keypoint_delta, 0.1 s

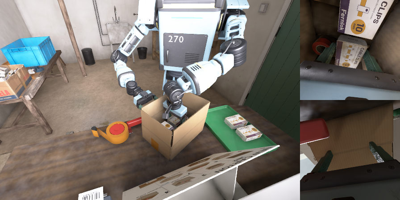R 17 494 591, 67 21 -72, 73 -1 68, 100. L 125 528 530, 15 98 14, -67 0 74, 75. Base. Camera 586, -1 59 81, 100 2 0

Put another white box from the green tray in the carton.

R500500500 L500483500 B500500500
